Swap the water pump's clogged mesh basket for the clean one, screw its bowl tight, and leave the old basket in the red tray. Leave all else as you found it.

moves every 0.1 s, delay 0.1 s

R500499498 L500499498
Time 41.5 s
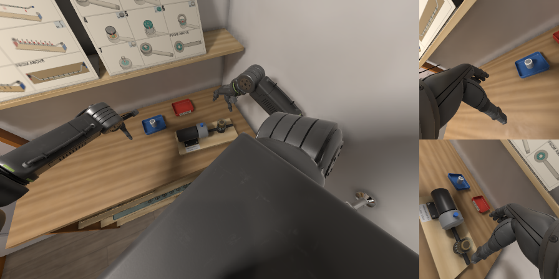C560 R515620366500600500427500569080t513490603i518589604m503590605r489590602l476588586e584599302 L411623331500600500572500431081t513510603i518411604m503410605r489410602l476412586e401561245 E453560

B503504494
B511513480
B522524462
B530532448
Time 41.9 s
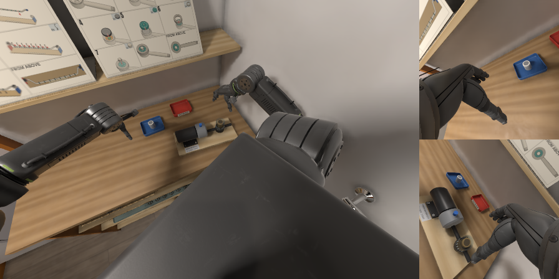C560 R514620366500600500427500569080t513490603i518589604m503590605r489590602l476588586e582599304 L410622331500600500572500431081t513510603i518411604m503410605r489410602l476412586e400561244 E453560

B534536443
B533535446
B526528455
B516517471
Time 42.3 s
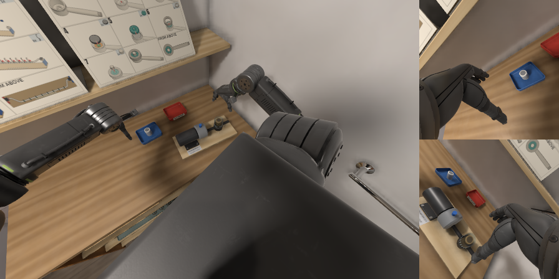C560 R515619366501600500427501569080t513490603i518589604m503590605r489590602l476588586e587599305 L411623332501600500573499431081t513510603i518411604m503410605r489410602l476412586e405561244 E453560

hold
hold
hold
hold
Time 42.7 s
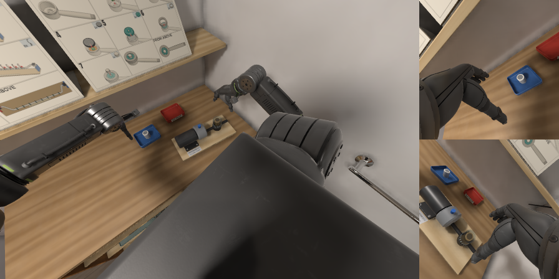C560 R515620366500600500427500569080t513490603i518589604m503590605r489590602l476588586e584599301 L411622331500600500572500431081t513510603i518411604m503410605r489410602l476412586e401560245 E453560

hold
R495499499
hold
hold
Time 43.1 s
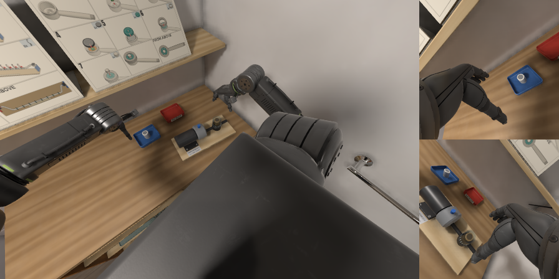C560 R515620366500600500427500569080t513490603i518589604m503590605r489590602l476588586e585599303 L411623331500600500573499431081t513510603i518411604m503410605r489410602l476412586e402561245 E453560

hold
hold
hold
hold
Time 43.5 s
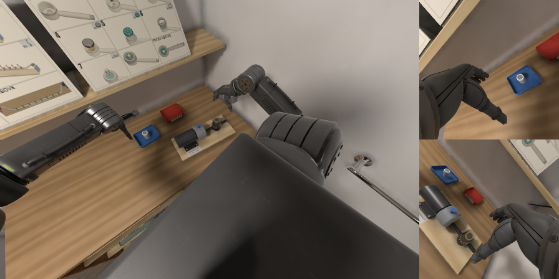C560 R515620366500600500427500569080t513490603i518589604m503590605r489590602l476588586e584599303 L411622331500600500572500431081t513510603i518411604m503410605r489410602l476412586e401561245 E453560

E504499
E523495
E553489
E587483
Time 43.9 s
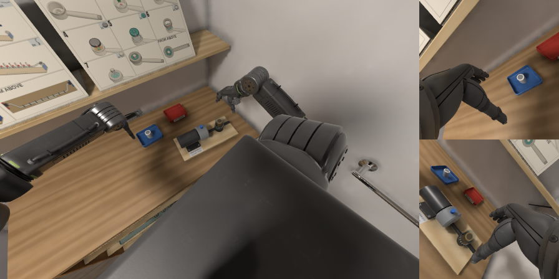C560 R522620365500600500431500572080t513490603i518589604m503590605r489590602l476588586e588600298 L416623336500600500569500428081t513510603i518411604m503410605r489410602l476412586e402561250 E456559

E613477
E625475
E620476
E598480
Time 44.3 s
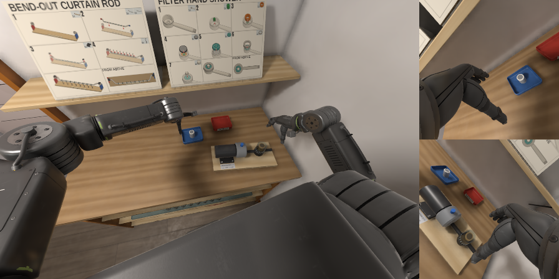C553 R586622334500600500478500598080t513490603i518589604m503590605r489590602l476588586e608601242 L481625363500600500522500402081t513510603i518411604m503410605r489410602l476412586e424563297 E487553

E563487
hold
hold
hold
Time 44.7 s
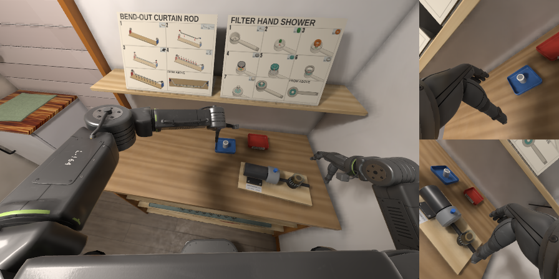C551 R606622312500600500499500600080t513490603i518589604m503590605r489590602l476588586e608602218 L509625363500600500500500400081t513510603i518411604m503410605r489410602l476412586e440563311 E500550

hold
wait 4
R498499500 L497499499 B500500498
R496499501500499500500 L495499499500499500500 B500500497
R495499503 L493499499 B500500495
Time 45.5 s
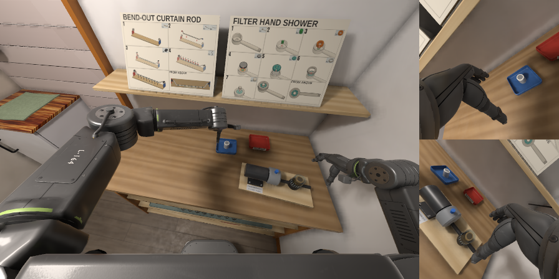C551 R606623312500600500500500600080t513490603i518589604m503590605r489590602l476588586e608602218 L509625363500600500500500400081t513510603i518411604m503410605r489410602l476412586e440563311 E500550

R494499504500498500500 L492499499500498500500 B500500494
R493499506 L490499499 B500500493
R492499507500498500500 L489499499500498500500 B500500492
R491499508500498500500 L487499499500498500500 B500500490
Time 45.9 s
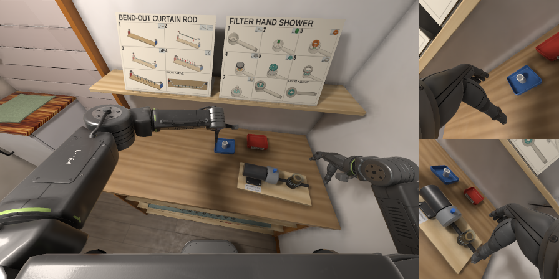C551 R604622314500600500498500600080t513490603i518589604m503590605r489590602l476588586e609602221 L506625363500600500502500400081t513510603i518411604m503410605r489410602l476412586e438563311 E500550

R490499508500497500500 L485500499500497500500 B500500489
R489499509501497500500 L483500499500497500500 B500500488
R487499511501496500500 L481499499500496500500 B500500487
R486499512500496500500 L480499499500496500500 B500500485
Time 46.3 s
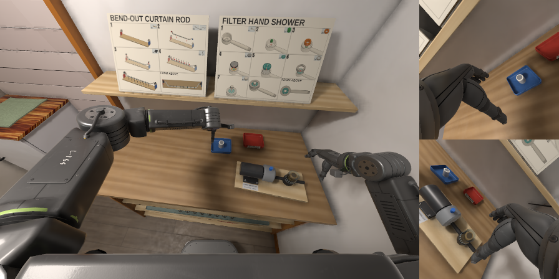C551 R601623317500600500495500600080t513490603i518589604m503590605r489590602l476588586e610602224 L502625363500600500505500400081t513510603i518411604m503410605r489410602l476412586e435563310 E500550

R485499513500496500500 L479499499500496500500 B500500484
R484499513500496500500 L478500499500496500500 B500500484
R483499514500496500500 L476500498500496500500e485497497 B500500483
R481499514500495500500 L474499497500495500500e483497496 B500501481
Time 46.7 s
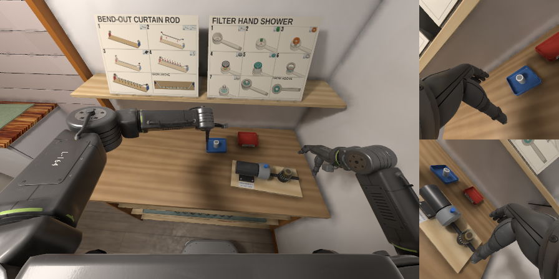C551 R596623323500600499489501599080t513490603i518589604m503590605r489590602l476588586e611601230 L494625363500600500511500401081t513510603i518411604m503410605r489410602l476412586e429563309 E500550

R480499515501495500500 L473499497500495500500e483496496 B500501480
R479499515501495500500 L472499497500495500500 B500500480
R478499516501494500500 L472499496500494500500 B500500480
R478499516500494500500 L472499496500494500500 B500500479
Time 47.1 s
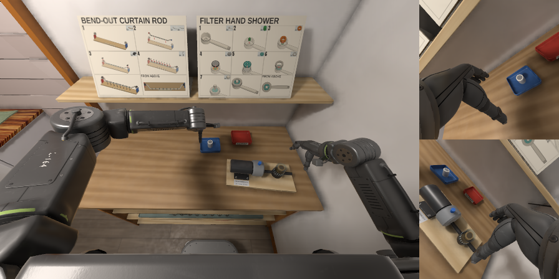C551 R590622328500600500484500599080t513490603i518589604m503590605r489590602l476588586e612601236 L486625363500600500516500401081t513510603i518411604m503410605r489410602l476412586e423562307 E500550

R477499516500494500500 L470500495500494500500 B500500477
R476499516500494500500 L469500494500494500500 B500500477
R475499517501494500500 L468500494500494500500 B500500477
R474499516501494500500 L468499493500494500500e480495491 B500500477
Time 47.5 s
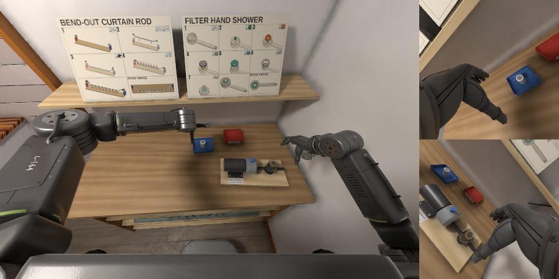C551 R582623334500600499476501597080t513490603i518589604m503590605r489590602l476588586e610602245 L475625361500600500524500403081t513510603i518411604m503410605r489410602l476412586e415562304 E500550

R473498516501494501500 L468499493500494500500 B500500476
R473499516500494501500 L468499492500494500500 B500500475
R472499515500493500500 L468500491500493500500 B500500475
R472499515500493500500 L468500491500493500500 B500500476
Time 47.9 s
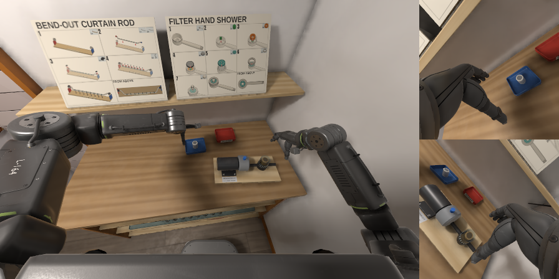C551 R573623340500600499469501595080t513490603i518589604m503590605r489590602l476588586e606604253 L465625359500600500531500405081t513510603i518411604m503410605r489410602l476412586e407561300 E500550

R472499514500493500500 L468499490500493500500 B500500476
R471499514501494500500 L468499489500494500500 B500501476
R471499513501494500500 L469499488499494500500 B500501476
R471499512501494500500 L469500488499494500500 B500500476
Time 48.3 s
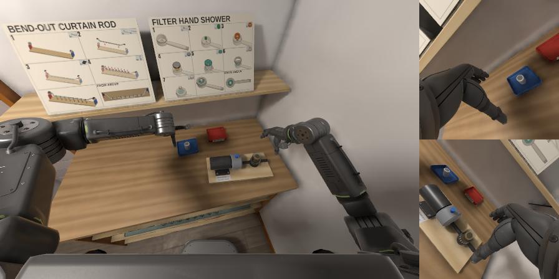C551 R563623345500600500462500592080t513490603i518589604m503590605r489590602l476588586e602605261 L454625356500600500538500408081t513510603i518411604m503410605r489410602l476412586e400561295 E500550

R471499512500494500500 L470500488500494500500e483496486 B500500476
R472499511500494500500 L471500488500494500500 B500500476
R472499510500494501500 L472499487500494500500 B500500477
R473499510500494501500 L472499487500493500500 B500500478
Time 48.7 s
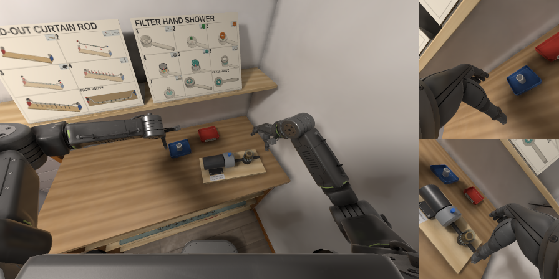C551 R555622349500600499456501590080t513490603i518589604m503590605r489590602l476588586e597606267 L445625353500600500544500410081t513510603i518411604m503410605r489410602l476412586e394560290 E500550

R474499509500494500500 L473499487500494501500 B500500478
R474499508501494500500 L474499487500494501500 B500500479
R475499507501494500500 L476499487500495500500 B500500480
R475499507501495500500 L477499487500495500500 B500500480
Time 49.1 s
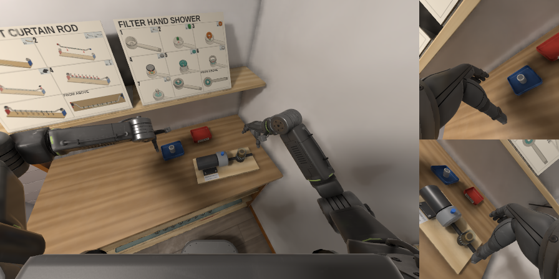C551 R546622353500600500450500586080t513490603i518589604m503590605r489590602l476588586e592607273 L436625348500600500550500413081t513510603i518411604m503410605r489410602l476412586e389559284 E500550

R476499506500495500500 L478500487500495500500 B500500481
R478499506500495500500 L479500487500495500500 B500500482
R479499504500495500500 L480500487500495500500 B500500483
R480499504500496500500 L482499488500496500500 B500500484
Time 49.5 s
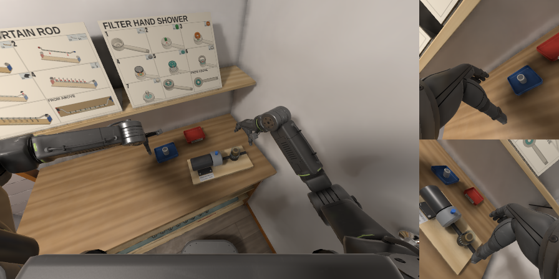C551 R538622355500600500444501583080t513490603i518589604m503590605r489590602l476588586e587607278 L429625344500600500555500417081t513510603i518411604m503410605r489410602l476412586e385559278 E500550

R481500503500496501500 L483499488500496500500e493496489 B500500485
R483500503500496501500 L484499489500496500500 B500501486
R484499503 L486499490499496500500 B499501488
R485499502501497500500 L487499491 B499500489
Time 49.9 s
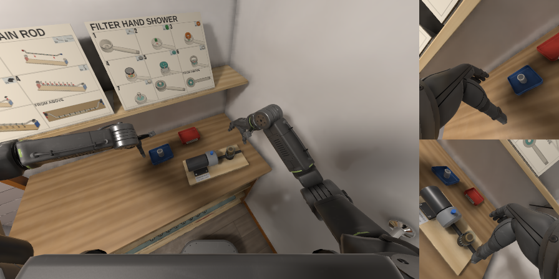C551 R531622357500600499440500580080t513490603i518589604m503590605r489590602l476588586e583606281 L422625340500600500560500420081t513510603i518411604m503410605r489410602l476412586e381558273 E500550

R487499501501497500500 L489499491500497500500 B500500490
R490499501 L491499492 B501500491
R491500501500498500500 L493499493500498500500 B500500492
R492500501 L494499494500498500500 B500500494
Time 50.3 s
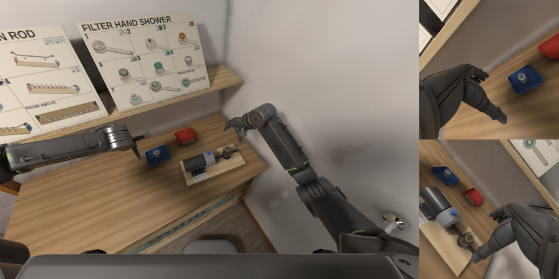C551 R527622358500600500438500579080t513490603i518589604m503590605r489590602l476588586e580606283 L419625338500600500562500421081t513510603i518411604m503410605r489410602l476412586e380558270 E500550

R494499500500498500500 L495499494 B500500495
R495499499 L496499495 B500500496
hold
R499499499 L499499498
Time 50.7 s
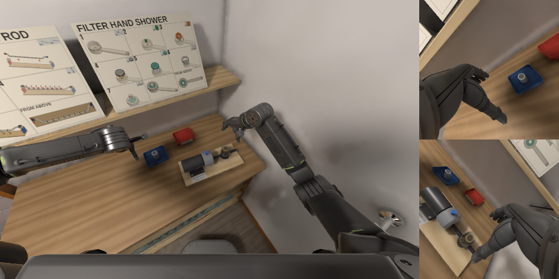C551 R524622358500600500437500577080t513490603i518589604m503590605r489590602l476588586e579606284 L417625337501600500563500422081t513510603i518411604m503410605r489410602l476412586e379558268 E500550

hold
hold
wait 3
Re499501502 Le500502501
R501499499e500503503 L501498499e500504500
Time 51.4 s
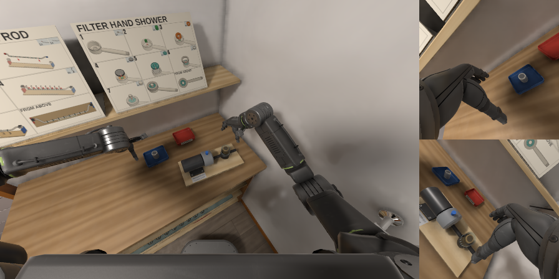C551 R524622358500600500437500577080t513490603i518589604m503590605r489590602l476588586e579606284 L417625337501600500563499422081t513510603i518411604m503410605r489410602l476412586e378558268 E500550

Re502503505 Le500506500
Re506502507 Le499508499
Re508502509 Le499510499
Re510501510 Le499512498
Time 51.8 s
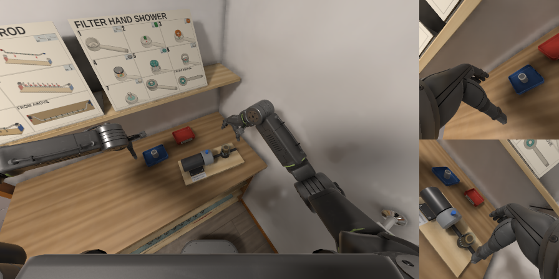C551 R524619358500600500437500577080t513490603i518589604m503590605r489590602l476588586e580604285 L417622337501600500563500422081t513510603i518411604m503410605r489410602l476412586e378556267 E500550

Re511501511 Le499512498
R501498499e512500511 Le499511499
Re512501512 Le500508500
Re512501512 Le500505500
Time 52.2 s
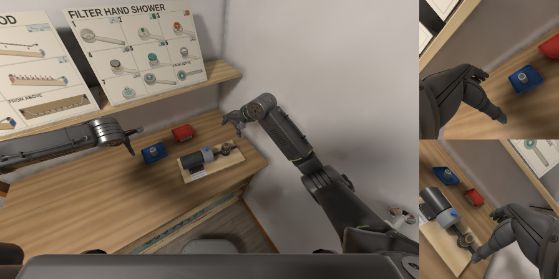C551 R524612358500600500437500577080t513490603i518589604m503590605r489590602l476588586e585597289 L417615337501600500563500422081t513510603i518411604m503410605r489410602l476412586e377553266 E500550

Re511501512 Le501503500
Re511500512 Le501502500
Re510500511 Le502503500
Re509500510 Le502503499
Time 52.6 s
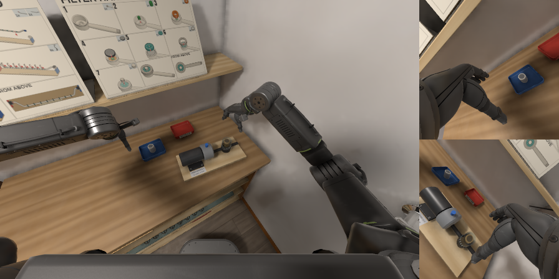C551 R524603358500600500437500577080t513490603i518589604m503590605r489590602l476588586e589588293 L417606337501600500563500422081t513510603i518411604m503410605r489410602l476412586e377546266 E500550

Re508499509 Le503503499
Re508499509 Le503502499
Re507499508 Le503503498
Re506500508 Le504504498
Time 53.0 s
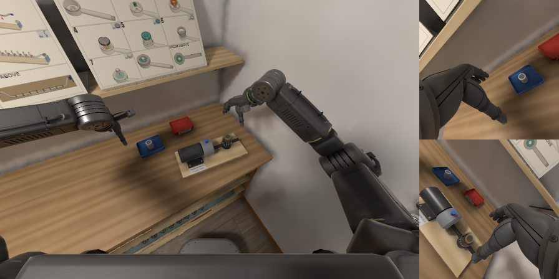C551 R524594358500600500437500577080t513490603i518589604m503590605r489590602l476588586e592580296 L417597337501600500563500422081t513510603i518411604m503410605r489410602l476412586e378538265 E500550

Re504501507 Le504506497
Re504502507 Le504507497
Re503503506 Le504508497
Re502503505 Le504508497
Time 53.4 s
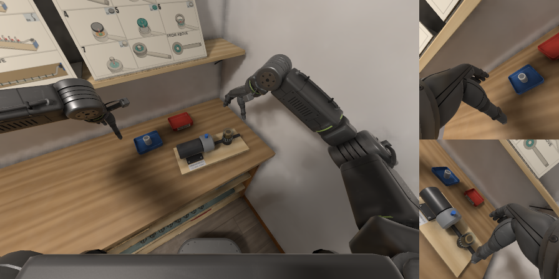C551 R524585358500600500437500577080t513490603i518589604m503590605r489590602l476588586e593571298 L417588337501600500563500422081t513510603i518411604m503410605r489410602l476412586e379532263 E500550

Re501503505 Le504508497
R501500498e501503504 Le504508497
Re500503503 Le504507497
Re500502503 L501500499e504505498
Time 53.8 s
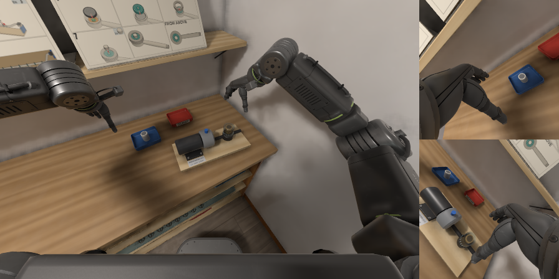C551 R524578358500600500437500577080t513490603i518589604m503590605r489590602l476588586e594564299 L417581337500600500563500422081t513510603i518411604m503410605r489410602l476412586e380527262 E500550

Re500502502 Le504504499
R500500499
Re499501501 Le502502500
hold
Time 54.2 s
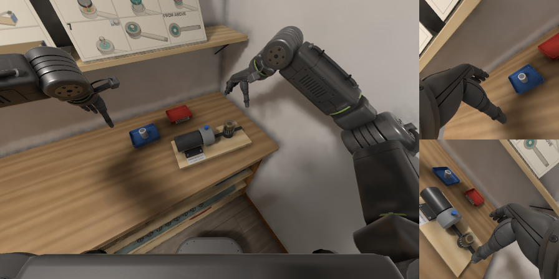C551 R524573358500600500437500577080t513490603i518589604m503590605r489590602l476588586e594560300 L417576337500600500563500422081t513510603i518411604m503410605r489410602l476412586e381524261 E500550

hold
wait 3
Rr500496501
Ri501500500m501500500r500476499l501487505
Ri502500500r501449481l504461502
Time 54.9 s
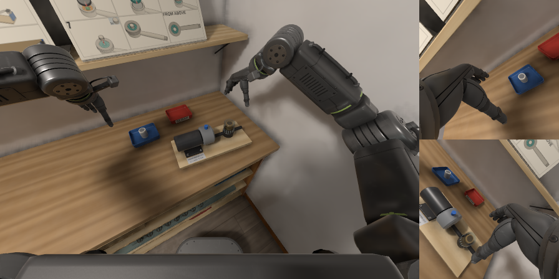C551 R524573358500600500437500577080t513490603i518589604m503590605r489589602l476588586e594560300 L417575337500600500563500422081t513510603i518411604m503410605r489410602l476412586e381524261 E500550

Rm502500500r502450459l506446481
Rr503470456l505459462
Rr502492471l503483463
hold
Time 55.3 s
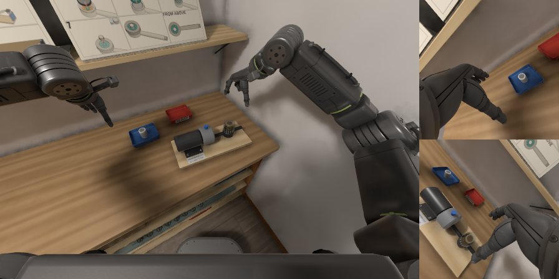C551 R524573358500600500437500577080t513490603i520589604m505590605r492534562l482532563e594560300 L417575337500600500563500422081t513510603i518411604m503410605r489410602l476412586e381524261 E500550

Rr500500496l500500496
Rl500500498
Rr500500499 Lr500504501
Li501500500m501500500r500524499l501513505
Li502500500r501551481l504539502
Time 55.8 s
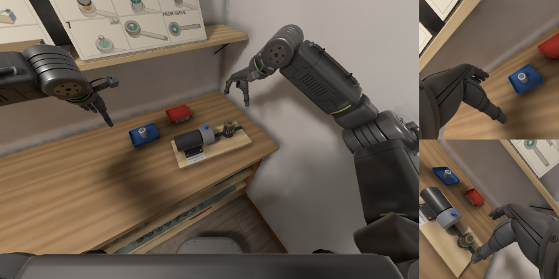C551 R524573358500600500437500577080t513489603i520589604m505590605r492534555l482533551e594560300 L417575337500600500563500422081t513510603i518411604m503410605r489411602l476412586e381524261 E500550

Lm502500500r502551460l506554481
Lr503530456l505541462
Lr502508470l503518463
hold
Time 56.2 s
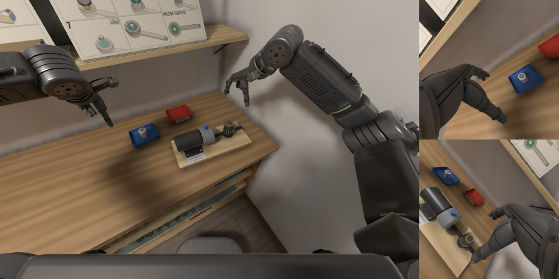C551 R524573358500600500437500577080t513489603i520589604m505590605r492534555l482533550e594560300 L417575337500600500563500422081t513510603i520411604m505410605r492466562l482468563e381524261 E500550

Ll500500496
R501500499500502500500t500504501i500493501m500496500 Ll500500498
R501502500500507500500t500510501i500492501m500490500e501495500
R500505502500515500500m500495500e505487498
